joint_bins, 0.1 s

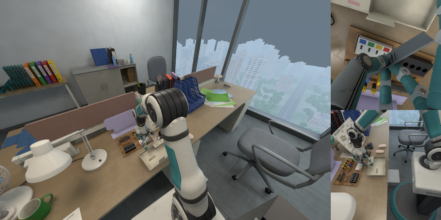R joints 1 24 108 1 46 -63, 580 -2 872, 5 1 -100, 48 88 3, 3, tips 0 -7 146, 98 -32 140, 6 8 147, -7 8 147, -99 -32 140. Torso joints 589. Base. Camera 17 141 1550, 68 -42 -60, -52 -85 0

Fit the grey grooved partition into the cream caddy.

131 122 136 128 126 110 0 128 128 128 128 128 128 128 128 128 128 128 128 128 128 128 128 128 128 128
